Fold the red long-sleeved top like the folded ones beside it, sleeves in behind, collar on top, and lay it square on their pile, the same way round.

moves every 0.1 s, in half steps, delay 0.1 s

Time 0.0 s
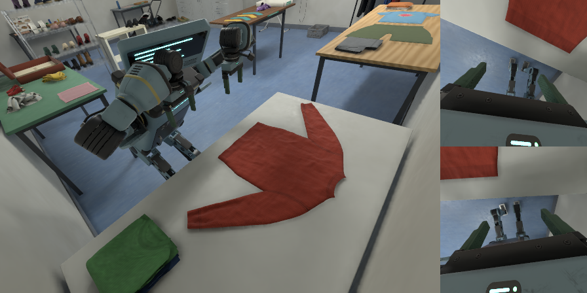C542 R453610418501600501446501416110e410577358 L504612476500600500446500416110e524581546

hold
B501502499
B504506496
B508513492
B513519488
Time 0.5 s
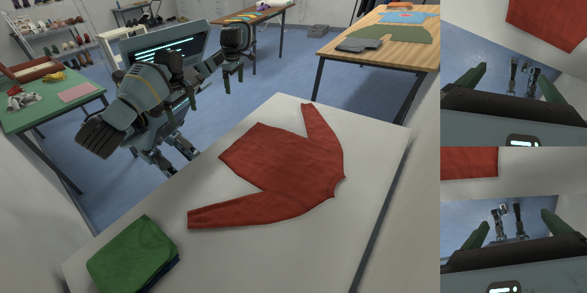C542 R454610419501600501445501416110e411577358 L506612476500600500445501416110e526581546

B516524484
B519528481
B521532479
B522534478
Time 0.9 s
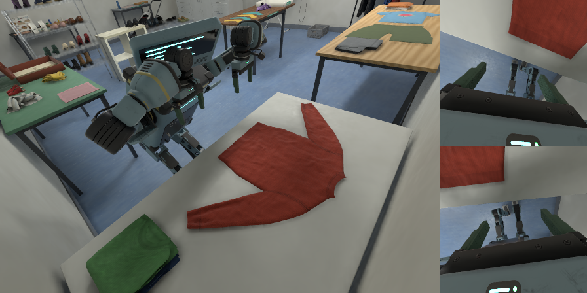C542 R462610421501600501441501419110e416577362 L517612476500600500441501419110e539581545

B522534478
B522533478
B521531479
B519528481
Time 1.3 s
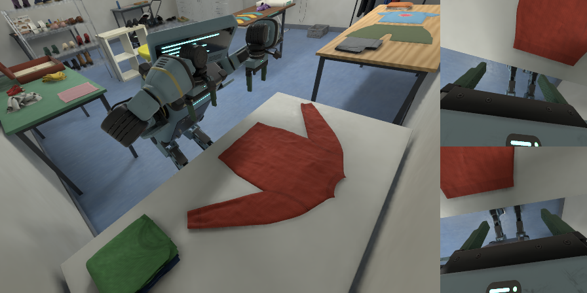C542 R475610424501600501435501424110e425577370 L534612475500600500435500424110e564581542

B516524484
B513520487
B509514491
B505507495
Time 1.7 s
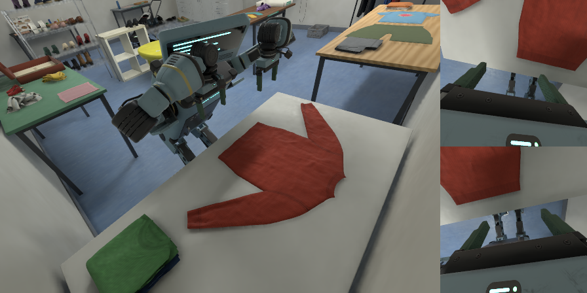C542 R482610425501600501432501426110e429577372 L543612474500600500432500427110e574581539

hold
hold
hold
hold
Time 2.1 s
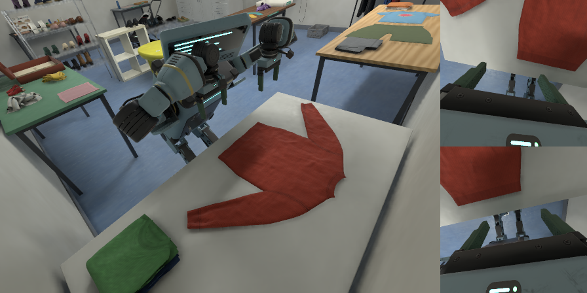C542 R483610425501600501432501427110e430577373 L544612473500600500432500427110e576581539

hold
hold
hold
R516502487499500498500
R536504471497500497500
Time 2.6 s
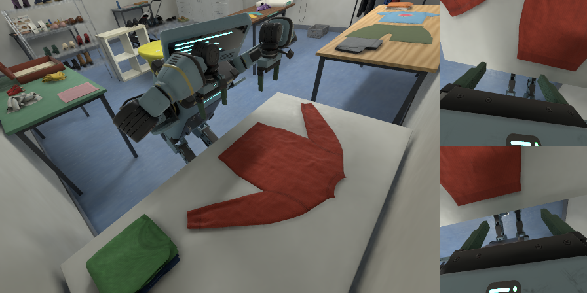C542 R483610425501600501432501427110e430577373 L544612473500600500432500427110e576581539

R555506454497500497500
R570508442496500495500e523514499
R575508435493500494500e525508503
R577508435493500494500e529510503
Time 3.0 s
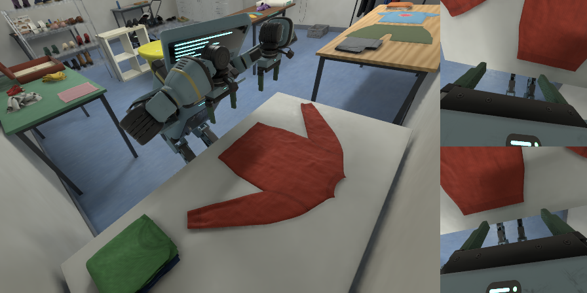C542 R496611414504600498432501427110e436581373 L544612473500600500432500427110e576581539

R576508437495500493500e532512505
R578508437495500493500e535510507
R577508435493502494500
R578508437493502494500
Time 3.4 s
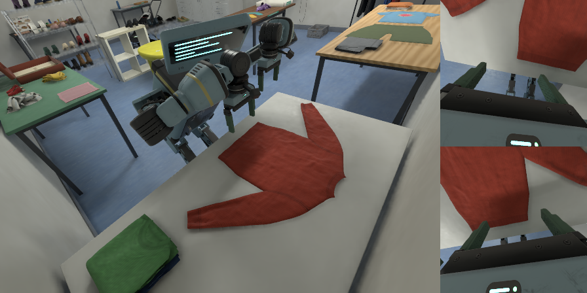C542 R511613402507600494432501427110e441583374 L544612473500600500432500427110e576581539

R576508437493500494500
R578508437493500494500
R578508437494500491500
R575508440494500491500
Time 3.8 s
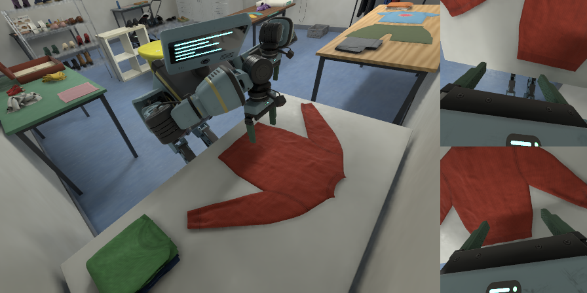C542 R528614388511599490432500427110e451585377 L544612473500600500432500427110e576581539

R560506450
R544504465496500495500
R525502481
R509500494
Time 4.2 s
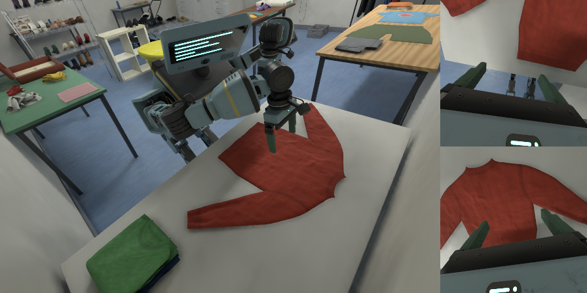C542 R541616377515598487431500427110e460587382 L544612473500600500432500427110e576581539

hold
hold
R502506484497500499496 L486510486501500502495
R506514467497500497488 L466522468503500503484
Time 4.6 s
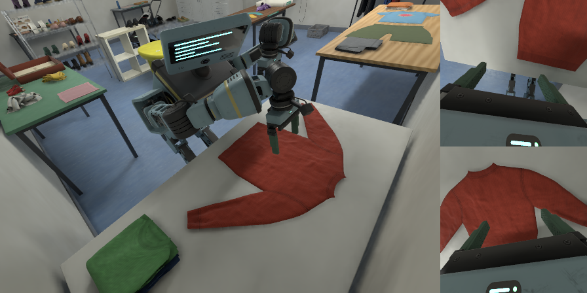C542 R542616376516598486432500427110e461587382 L544612473500600500432500427110e576581539

R509526451496500495500 L448534450506500504500
R510532440495500493492 L436542437505500507490e488494421
R510536440495500493500 L430548433505500507500e482498412
R510538444493500494492 L429548436505500507489e480504411
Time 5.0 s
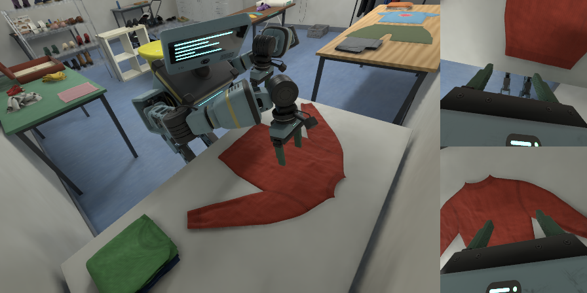C542 R545623363520596482432500427090e460591380 L530622460496600505432500427084e574580520

R509542447493500492500 L429550436505500507500e475508411
R508544450493500492492 L431550435505500507490e469510411
R506546457493500494500 L429552436505500507500
R509546462493500494492 L429550436505500507491
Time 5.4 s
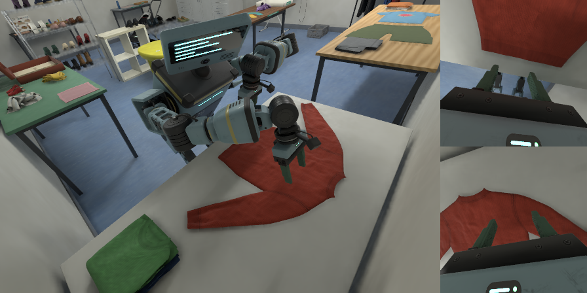C542 R546631353524595478432500427074e459595378 L516631447491599509432501427063e569582505

R508546467493500494500 L432552437504500505500
R505550470493502494492 L432552437502500506494e452524422
R503550475494500491500 L432554439502500506500e448522428
R503552481494500491493 L432556439501500504495e444530430
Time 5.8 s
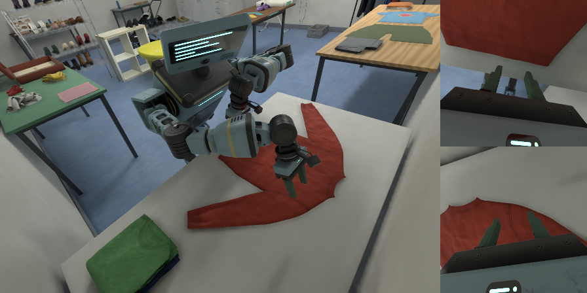C542 R548642346528592473432500427058e458601376 L501643433487598512432500427048e560587487

R502556484493500494500 L432556439501500502500
R504554488494500496500 L437552443501500502500
R501534493 L463532465e466536464
Re497498499 L487510490e497532486
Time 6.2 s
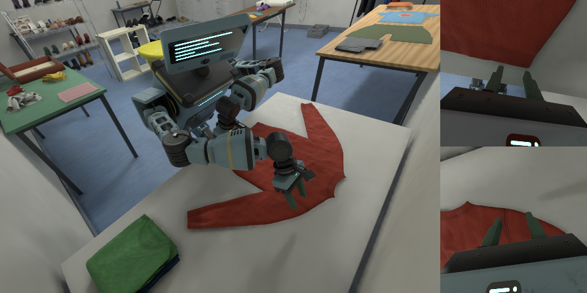C542 R548653343532590470432500427051e455607373 L487654421486598514432501427043e547595472

R501500502500500500497 L500500500498500501497e507532495
R502506499499500498500 L493506492e494528490
R501522497499500498500 L479520480503500501500
R500520496 L477520481
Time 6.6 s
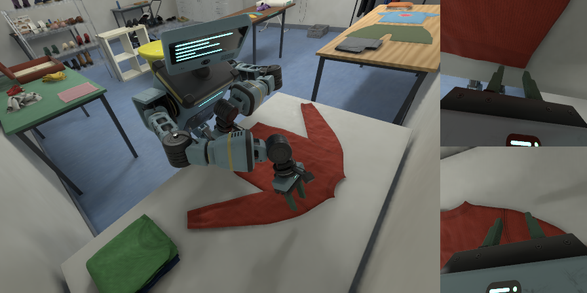C542 R549655343533589470432500427048e455608372 L485656419485598514432500427040e545602469

L488512492500500500500
hold
hold
R500500500 L502500499
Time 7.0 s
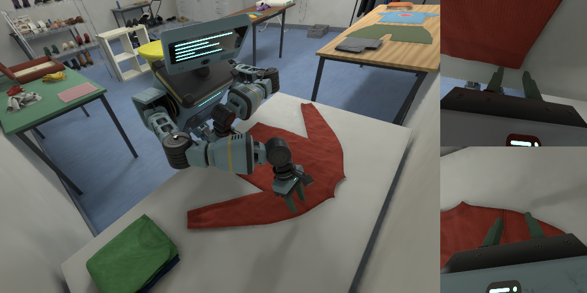C542 R548657343533589470432500427048e454609372 L483658417485598514432500427040e542604467

R500504500 L501504497
R500508500 L503508497
R500514500 L503512497
R502518499 L503516497
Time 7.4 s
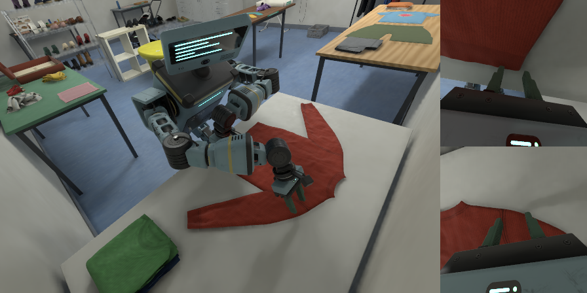C542 R548659343533589470432500427048e454610372 L483659416485598514432500427040e542604466

R502518499 L503518497
R500518500 L502518499
R499518498 L502518499
R499518498 L502518499
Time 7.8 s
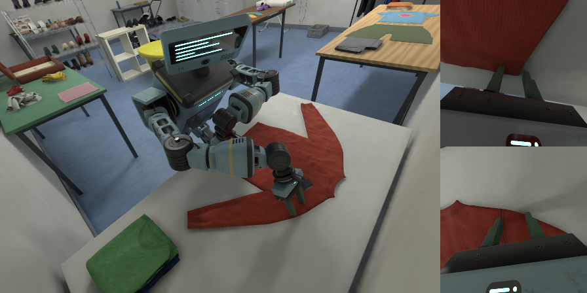C542 R549663343533589470432500427048e454611372 L484663416485598514432500427040e542606466

R500514500 L500514500
R500510500497500499500 L500510500
hold
R500502500500500500500
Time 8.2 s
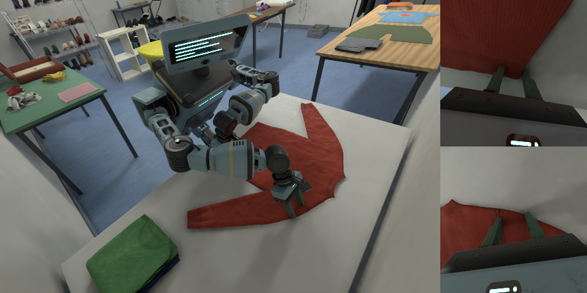C542 R548665343533589469432500427048e454613372 L484665416485598514432500427040e543608466

hold
hold
R503504501500500500494 L501506502500500500495
R503504503500500500490 L503504503500500500490
R504504505500500500490 L503504503
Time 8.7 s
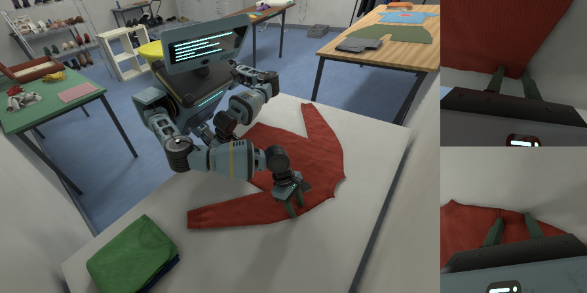C542 R549665343534589469432500427039e454613372 L484665416485598514432501427032e542608466

R504504505500500500490 L503504503499500503495
R504504505 L503504503
R506504504501500502494 L503504503500500500495
R506504504 L504504505
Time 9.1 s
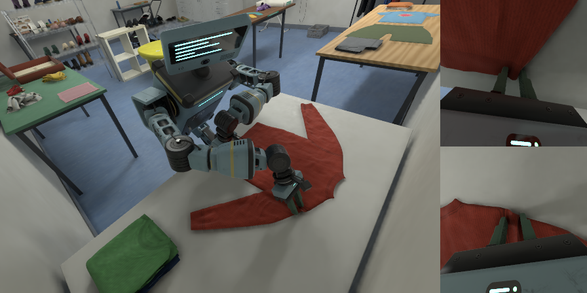C542 R550665344534589469432500427023e455613372 L485665417485598514432500427020e544608467

R503504503500500500493 L504504505500500500495
R503504503
R503504503500500500495 L503504503500500500495
R504504505 L504504505
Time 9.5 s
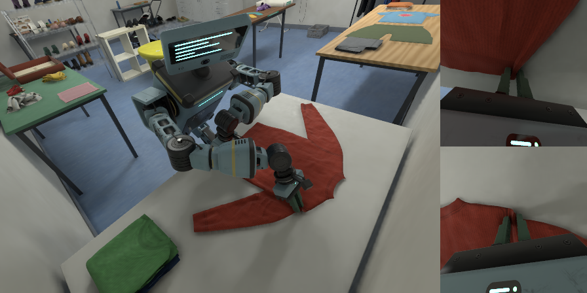C542 R550665345534589469432500427011e456613373 L485665417485598514432500427010e544608467

R503504503500500500495 L504504505500500500495
R506504504500500500495 L504504505501500502495
hold
R503504501
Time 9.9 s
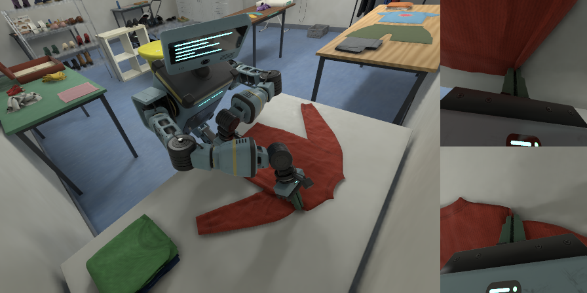C542 R551665346534589469432500427004e456613373 L486665418485598514432499427004e546608468

L501504502
L501504502502500499490
hold
hold
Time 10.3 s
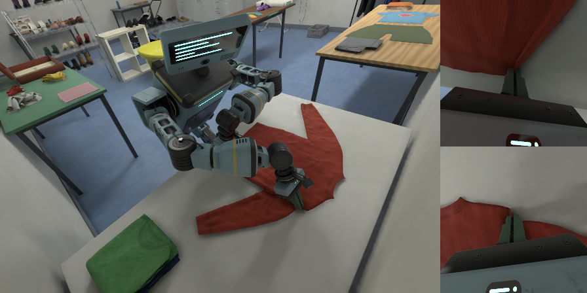C542 R551665346534589469432500427004e457613373 L486665418485598514432500427003e546608468

R503496503 L501500502500500500500
R507486506 L501494504
R513474510 L503486507
R516466513 L506480509
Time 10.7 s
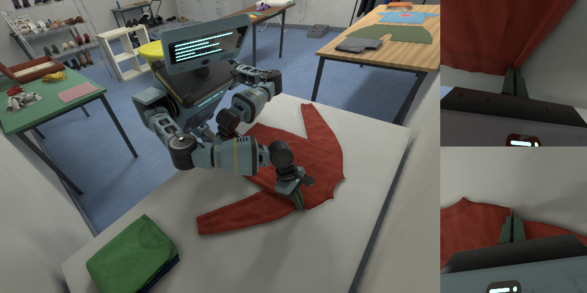C542 R552664347533589469432500427004e457613374 L487664419485598514432500427003e546607468

R517466517 L508478510
R516470517 L508478510
R518470519 L506480510
R521470520 L509482512
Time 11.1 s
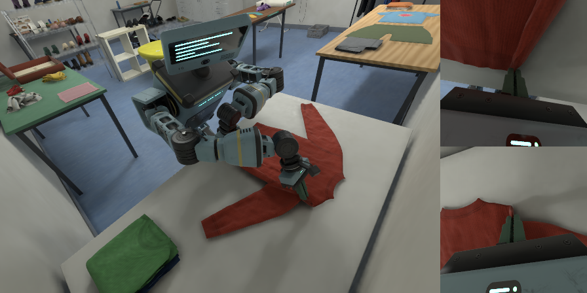C542 R557655351534589469432500427004e462608377 L488659421485598514432500427003e548604470

R522474523 L511482513
R522476523 L511482513
R519480520 L509486512
R514486514 L507492508
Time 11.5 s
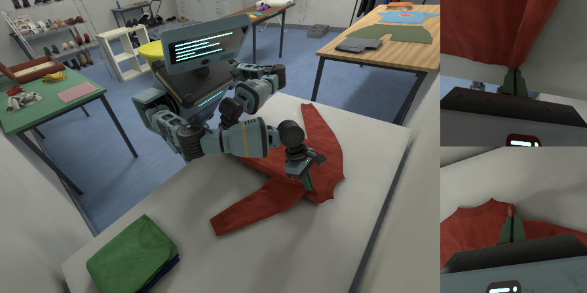C542 R561651355534589469432500427004e465606380 L490656424485598514432500427003e550603472

R507496508 L504496505
R503500501
hold
R500500500
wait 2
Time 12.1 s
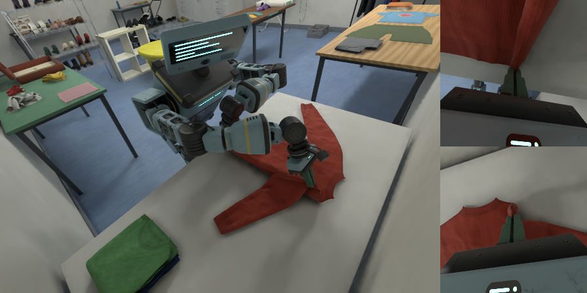C542 R562649357534589469432500427004e467605381 L491655425485598514432500427003e552602473

R507502506 L503500503495500504500
R515504516 L507502506490500508500
R523508525 L511502513486500514500
R526512528 L513504516483500517500
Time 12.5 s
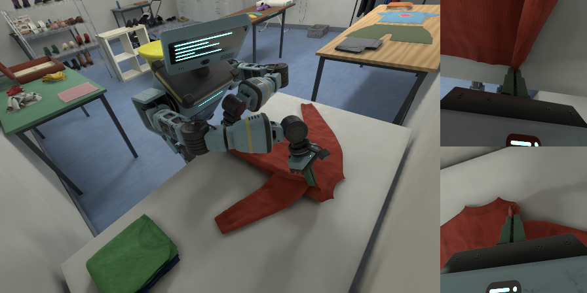C542 R565650360534589469432500427004e470606384 L493655426479598508432491427003e557604477

R526514528 L515506516480500519500e553518552
R526516526 L514508514480500519500
R525518525 L514510514480500521500
R525524525499500498500 L514514514482500520500
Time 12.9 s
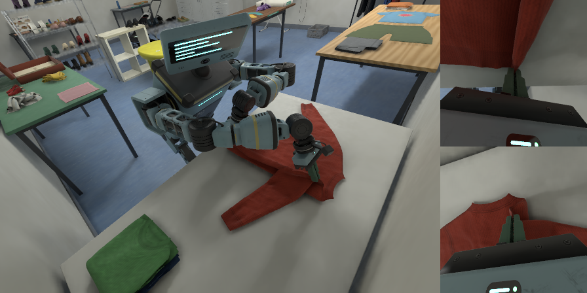C542 R570653365534589469432500427004e474607388 L495657429467594495434473429003e565607486

R522528522497500497500 L514516514481500518500
R519530520 L511518513481500518500
R516524517499500498500 L511516511483500516500
R511518511499500498500 L507514508487500511500
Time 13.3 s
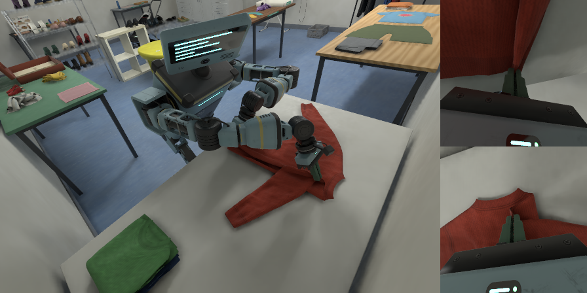C542 R575660370535588468432500427004e479611392 L498661432453586480440453435003e575619500

R504510505 L503508503
R501504502
hold
hold
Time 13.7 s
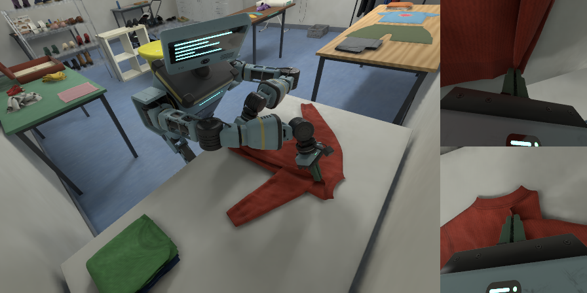C542 R575661371536588467432500427004e479611393 L499662433451585478441450436003e576621502

R500500500500500500519 L501498502500500500519
L503498503
R503498501 L506498504
R507498506500500500505 L507498508
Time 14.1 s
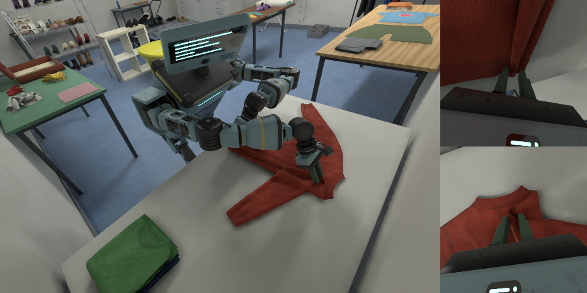C542 R575661371536588467432500427023e479611392 L499661433451585478441450436022e576620503

R510492513 L512496515
R509484518 L519492520
R507470519 L525486525
R501460519500500500503 L526478528499500498504
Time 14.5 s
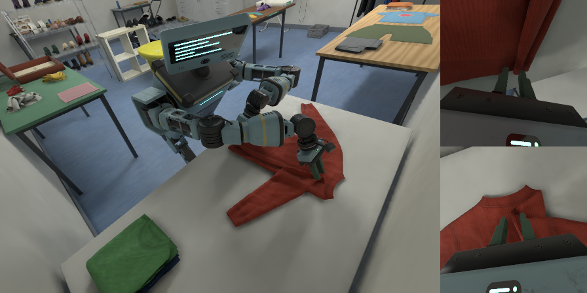C542 R577658374536588467432500427027e481610395 L502660437451585478441450436022e578620507

R487456511501500502500 L527474524500500496500
R475454503504500505506 L529474519505500491505
R461444500508500510500 L538466519509498484500e506454515
R447432502511500511504 L550456523509496479505e502440516
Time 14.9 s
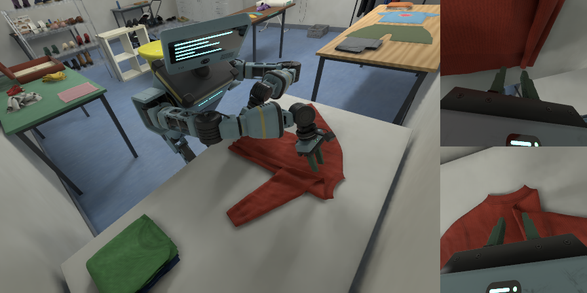C542 R573647376532590470432500427036e478603393 L510653442458589481438456435031e580614513

R438438501511502511500 L553450526509496479500
R433450499511504511503 L555450525509496479503
R428464497511504511500 L558452522509496479500
R425464495510506509500 L558450520509498479500
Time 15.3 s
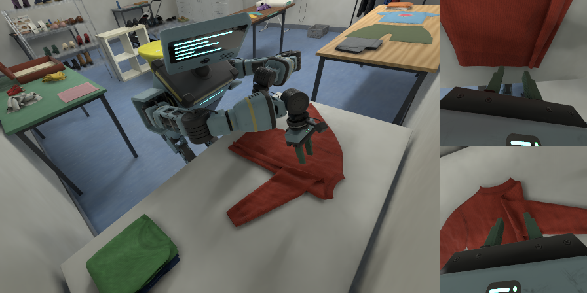C542 R558635376525594476430500428043e469596385 L523642448473595485435471430039e580603518

R422468494510508509500 L555450519507498480500
R418470494510508509505 L556450516506498483504
R413474494510508509500 L558450516504498483500
R410476491511508511503 L560450515504500483500
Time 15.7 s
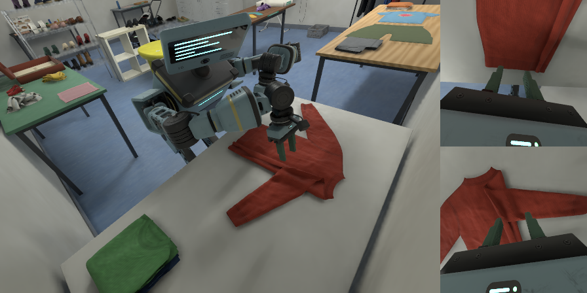C542 R542629375518596481427501432048e459593379 L534632451485598489433482428043e580597521

R406478490511508511500 L559450513504500483500e494468517
R403482489510508509503 L560450510504498483504e492464518
R398488487510508509500 L560450510504498483500
R398490487510508509500e419498474 L559452509504498483500
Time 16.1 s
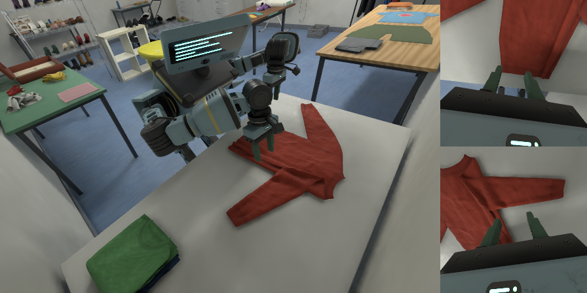C542 R519624372510599488422500437054e440592369 L549620454499600492432493427047e578589526

R414494489509506507500e432498482 L547460505503498486500
R437498493507504506500 L534472504503500490500
R466502496504502505500 L518486502
hold
